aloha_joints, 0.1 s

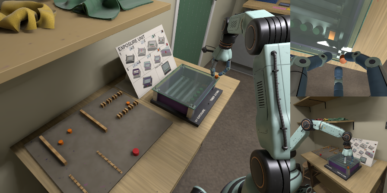R joints 58 33 74 11 68 42, 305 -489 137, 1 1 -100, -24 -97 -1, 29, tips 0 -24 147, 19 11 147, -20 11 146. Torso joints 171. Base. Camera 116 413 690, 44 -61 -66, -80 -60 2
[1.021, 0.572, 1.284, 0.194, 1.195, 0.731, 0.21, 0.000, -0.024, 0.147, 0.019, 0.011, 0.147, -0.020, 0.011, 0.146, 0.171, 0.000, 0.000, 0.000]

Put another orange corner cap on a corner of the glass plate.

[0.973, 0.529, 1.342, 0.209, 1.181, 0.778, 0.25, 0.000, -0.026, 0.147, 0.022, 0.013, 0.147, -0.023, 0.013, 0.147, 0.171, 0.000, 0.000, 0.000]
